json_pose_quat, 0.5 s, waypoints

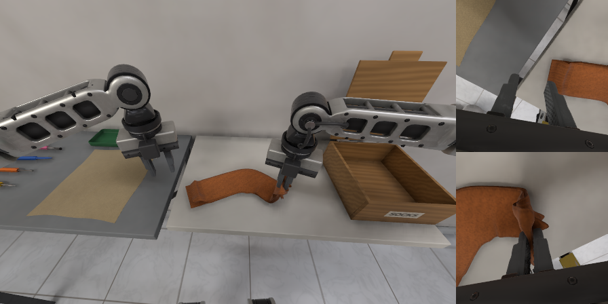R 386 -161 851, 0 0 -100, -42 -91 0, 6. L 413 154 892, 0 0 -100, 26 -97 0, 36. Base. Head -2 42. Camera 123 -3 1209, 74 -3 -67, -4 -100 0
{"right": {"position": [0.386, -0.161, 0.851], "rotation": [0.001, -0.976, 0.217, 0.003], "gripper": 0.006}, "left": {"position": [0.413, 0.154, 0.892], "rotation": [0.002, 0.991, 0.132, 0.001], "gripper": 0.036}, "base": [0.000, 0.000, 0.000], "head": [-0.039, 0.739]}

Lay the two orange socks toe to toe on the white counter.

{"right": {"position": [0.410, -0.070, 0.876], "rotation": [-0.001, -0.998, 0.064, 0.003]}, "left": {"position": [0.415, 0.260, 0.933], "rotation": [-0.001, 0.996, 0.091, 0.001]}}
